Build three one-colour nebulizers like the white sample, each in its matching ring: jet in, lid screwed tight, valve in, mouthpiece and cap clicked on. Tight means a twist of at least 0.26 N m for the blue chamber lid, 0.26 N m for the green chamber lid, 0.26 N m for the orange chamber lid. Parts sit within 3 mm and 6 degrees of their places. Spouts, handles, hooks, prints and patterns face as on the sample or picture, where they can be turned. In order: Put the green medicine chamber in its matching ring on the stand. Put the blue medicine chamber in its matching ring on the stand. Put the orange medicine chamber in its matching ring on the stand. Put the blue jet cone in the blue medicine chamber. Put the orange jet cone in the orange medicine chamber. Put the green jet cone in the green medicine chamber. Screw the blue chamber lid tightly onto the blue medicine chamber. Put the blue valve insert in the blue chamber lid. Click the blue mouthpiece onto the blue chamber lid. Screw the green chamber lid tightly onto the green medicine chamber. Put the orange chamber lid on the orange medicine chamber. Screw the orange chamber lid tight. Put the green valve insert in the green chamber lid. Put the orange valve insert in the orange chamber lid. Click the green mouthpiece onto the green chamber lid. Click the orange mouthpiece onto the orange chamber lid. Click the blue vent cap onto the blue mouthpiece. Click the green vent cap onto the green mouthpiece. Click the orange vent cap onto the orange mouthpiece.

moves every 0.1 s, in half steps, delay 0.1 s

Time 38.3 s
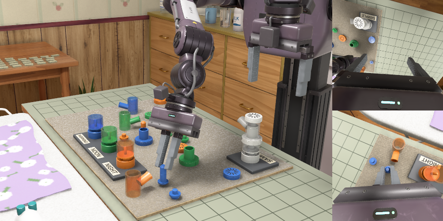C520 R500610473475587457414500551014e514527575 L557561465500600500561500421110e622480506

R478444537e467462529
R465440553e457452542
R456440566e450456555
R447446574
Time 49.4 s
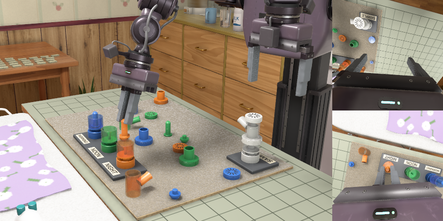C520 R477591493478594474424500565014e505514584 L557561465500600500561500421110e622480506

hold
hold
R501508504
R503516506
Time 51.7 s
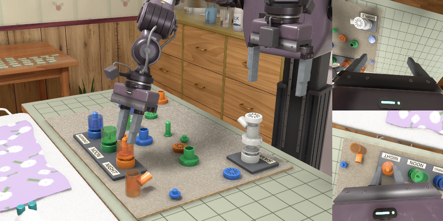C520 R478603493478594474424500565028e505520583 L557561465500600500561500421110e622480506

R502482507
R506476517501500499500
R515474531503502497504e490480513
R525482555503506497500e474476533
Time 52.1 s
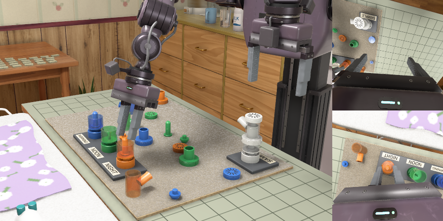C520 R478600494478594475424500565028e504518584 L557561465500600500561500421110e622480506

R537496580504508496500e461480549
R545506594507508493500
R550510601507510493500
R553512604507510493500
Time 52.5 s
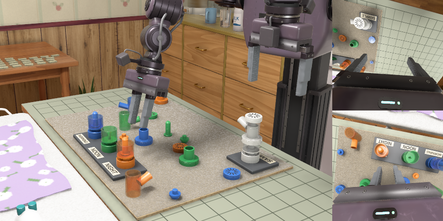C520 R485599509480596479428500569032e495513595 L557560465500600500561500421110e622480506

R553512604508510491500
R551512602508510491500
R550514598507510493500
R544516581506508494500e486498537
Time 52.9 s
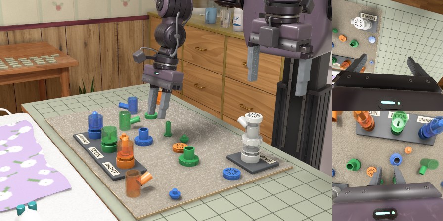C520 R497601531484598485433500574032e488513609 L557561465500600500561500421110e622480506

R531518560506506494500e496484521
R518514534e500486508
R509512514
hold
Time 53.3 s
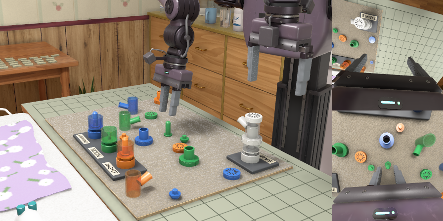C520 R503605544487598489437500577032e486511616 L557561465500600500561500421110e622480506

R503502503
hold
hold
hold
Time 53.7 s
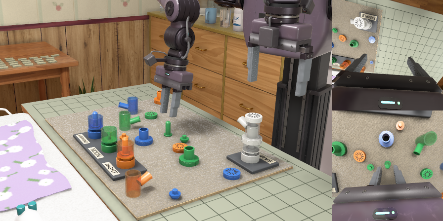C520 R504606545487599489437500577032e486512616 L557561465500600500561500421110e622480506

hold
hold
R501498499
hold
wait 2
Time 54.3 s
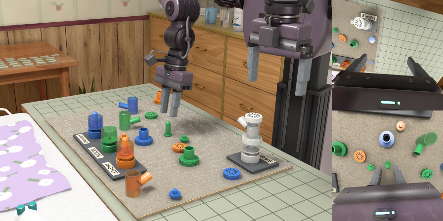C520 R504606544487599489436500577032e486512615 L557561465500600500561500421110e622480506

R500506503
R500516503
R501526501
R501530501
R500526503
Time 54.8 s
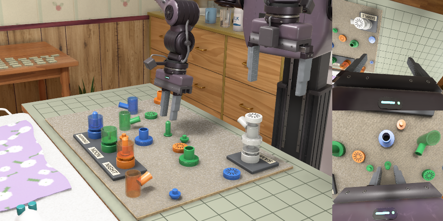C520 R504609544487599489436500577032e486513615 L557561465500600500561500421110e622480506

R501516501
hold
hold
R501498501500500500479
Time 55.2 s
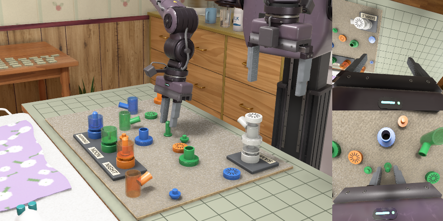C520 R504614544487599489436500577032e486516614 L557561465500600500561500421110e622480506

hold
hold
hold
hold
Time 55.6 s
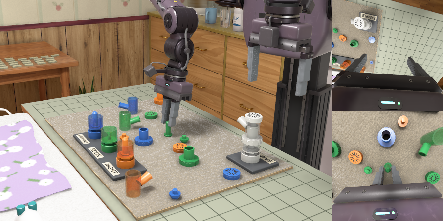C520 R504614544487599489436500577014e486516614 L557561465500600500561500421110e622480506

hold
hold
R500500503500500500496
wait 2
R503492503
R501484501
R497468497
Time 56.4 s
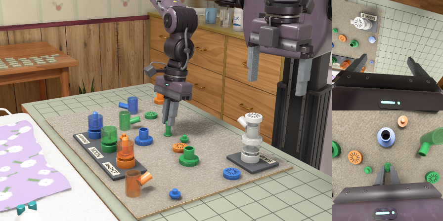C520 R504613544487599489436500577014e486515614 L557561465500600500561500421110e622480506

R491458494
R477450483
R458448468
R438450454
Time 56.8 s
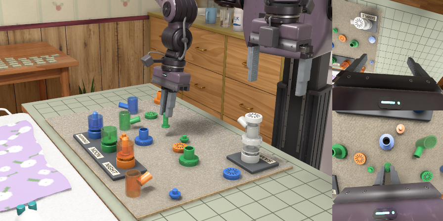C520 R501605542487599489437500577014e486512615 L557561465500600500561500421110e622480506

R426454445
R420460439e522484454
R418464438
R420470439
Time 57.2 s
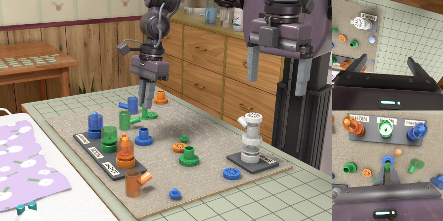C520 R485595530488599490437500577014e489508609 L557561465500600500561500421110e622480506

R423478442
R436490452
R453500465
R476506482
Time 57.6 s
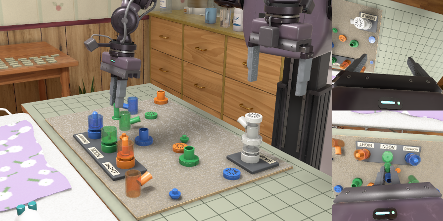C520 R469590517488599490436500577014e496509596 L557561465500600500561500421110e622480506

R490506496
hold
R501500504
hold
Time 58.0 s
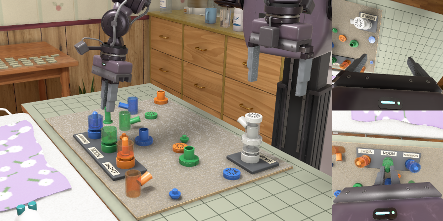C520 R465592514487599489436500577014e498511592 L557561465500600500561500421110e623480506

hold
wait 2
R503500506
R504500507
hold
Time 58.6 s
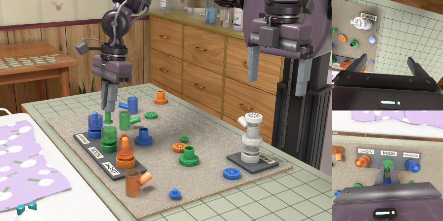C520 R465592514487599489436500577014e498511592 L557561465500600500561500421110e622480506

hold
hold
R501506504
R501516504
R501524504
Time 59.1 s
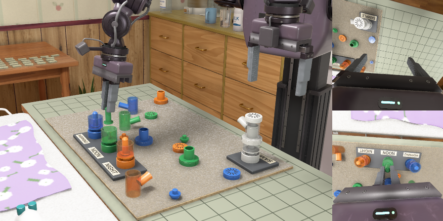C520 R465593515487599489436500577014e498511592 L557561465500600500561500421110e622480506

R503526503
R503522503
R501520504
R501520504
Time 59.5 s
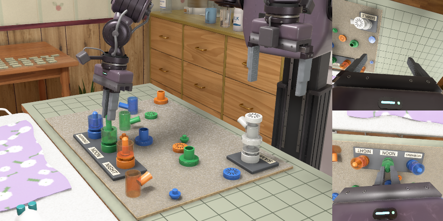C520 R465598514487599489436500577014e498514592 L557561465500600500561500421110e622480506

R501520504
R503518503
R503514503
R501506504
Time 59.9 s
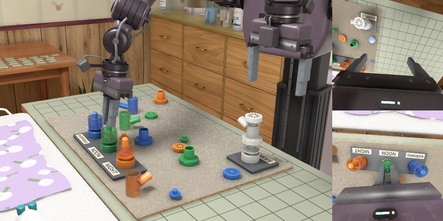C520 R465603515487599489436500577014e497516592 L557561465500600500561500421110e622480506

hold
R501500504
hold
R501500504500500500514
hold
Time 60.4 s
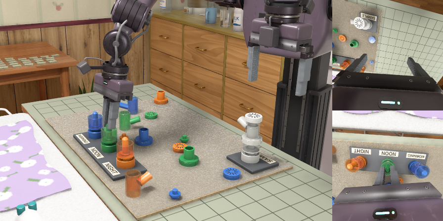C520 R465604515487599489436500577014e497517591 L557561465500600500561500421110e622480506

hold
hold
hold
R503492503
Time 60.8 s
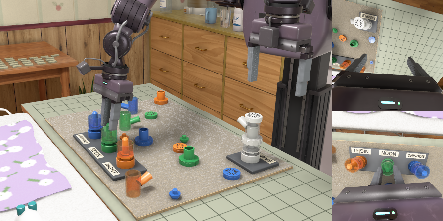C520 R465604515487599489436500577028e497517592 L557561465500600500561500421110e622480506

R504486504
R510480510500498500500
R520480517503496497515
R539488532506492494500
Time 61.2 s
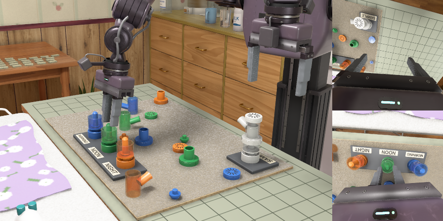C520 R466601516487599489436500577028e497515593 L557561465500600500561500421110e622480506

R556500546508488491500
R569514555511486489500e486490526
R573524560513484487500e488498521
R560526550510486490500
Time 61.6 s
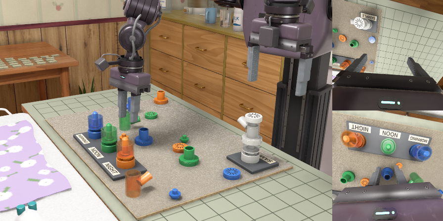C520 R479602525495600495429500570042e493512599 L557561465500600500561500421110e622480506

R543524536507490493500
R526516519504494496500
R511510508503498497500
R504504504
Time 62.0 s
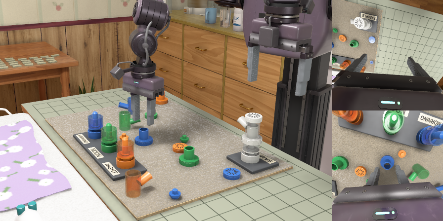C520 R487607532499600500424500565043e491513603 L557561465500600500561500421110e622480506

hold
hold
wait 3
R500498500
hold
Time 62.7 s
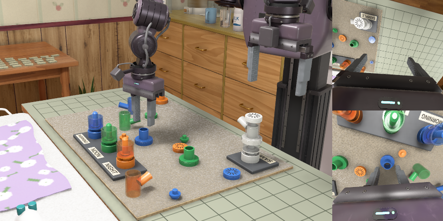C520 R487607532500600500424500565043e491514602 L557561465500600500561500421110e622480506

hold
hold
R503506503
R503514503
R500524503
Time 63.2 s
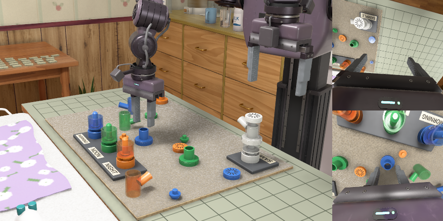C520 R487608532500600500424500565043e491514602 L557561465500600500561500421110e622480506

R500530503
R500532503
R501530501
R501522501
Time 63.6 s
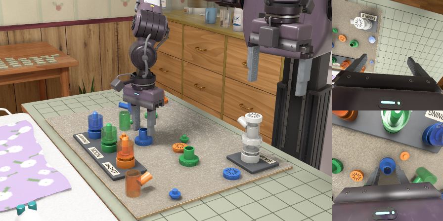C520 R487615531500600500424500565043e491518601 L557561465500600500561500421110e622480506

R501514504
hold
R501500501
R501498501500500500478
hold
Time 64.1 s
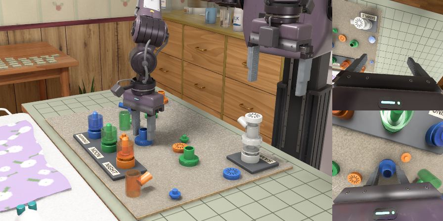C520 R487618532500600500424500565043e491520600 L557561465500600500561500421110e622480506

hold
hold
hold
hold
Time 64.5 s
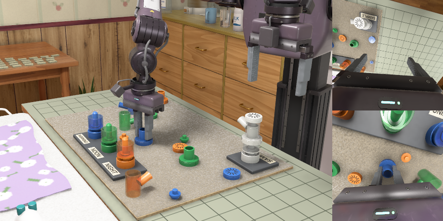C520 R487618532500600500424500565025e491520600 L557561465500600500561500421110e622480506

hold
R503498503499500501494
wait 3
R500500503
hold
hold
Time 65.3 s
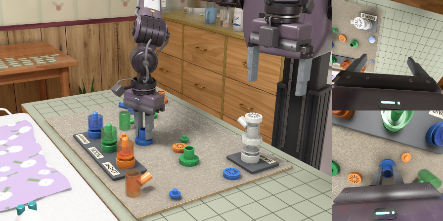C520 R487618532500600500424500565025e491519601 L557561465500600500561500421110e622480506

hold
Le489512495
Le490522485
Le491528480
L501500501500500500460e491530480
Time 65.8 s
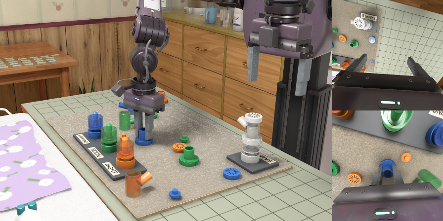C520 R487618532500600500424500565025e491520601 L557560465500600500561500421110e623482504

R501496501 L499502507501506499460
R501488501 L492506514504518496460
R500476503500498500500 L479514527504536490500e438496524
R496466504500494500500 L467524537507554484500e413498538
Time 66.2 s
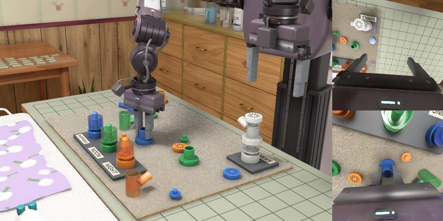C520 R487617531499600500424500565025e491519601 L556561466501600502556500417110e621485502

R486458506499482499500 L458528546505568480461
R473452508500466497500 L454532547504576479500
R461452509501448499500 L454534547502578477500
R451450508500432500500 L455532543498578476500
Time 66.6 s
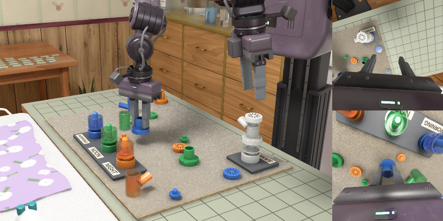C520 R484608532500600500416500554025e491514603 L547568474517599501510500401058e601485512

R445452511499422501500 L455532543494578477500
R442452511499418501500 L454532542493578479500
R442454511501418501500 L454532539488578480500
R444458509501418501500 L453532538484578482500e461522549
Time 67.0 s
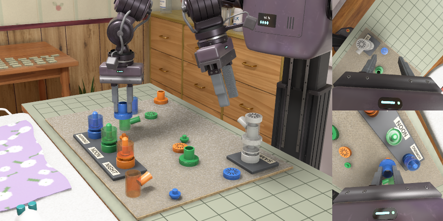C520 R471598534500600500400500500025e492506604 L536575484530594484452500412058e584492525

R445470508500420500500e515494479 L450532538483578486500e472522532
R448484508500424500500e510512476 L448532536481578488500e480526514
R456496508499436501500e508518474 L444532538479578490500e486524506
R469506506499452501500 L440528539477578495500e490518502
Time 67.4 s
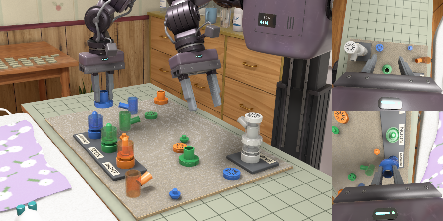C520 R458592536500600500417500444025e495503601 L524582492523587455411500455058e578496532

R483510506501470501500 L436520543477578498500e493514499
R497508503501486501500 L429510548476578502500e494514494
R504504501 L422506552475578506500e500520483
R503502503500498500500 L417502556476578510500e504528467
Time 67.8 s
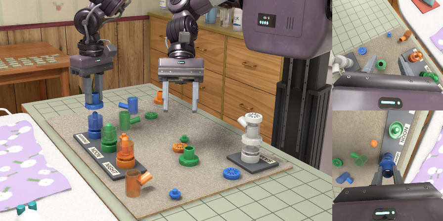C520 R453594536500600500434500425025e496505598 L508587502492576436401501513058e577498532

L416500558478578512500e512532453
L416498558479578516500e518530447
L416498561482578519500e525522449
L418498565485578521500e525510460
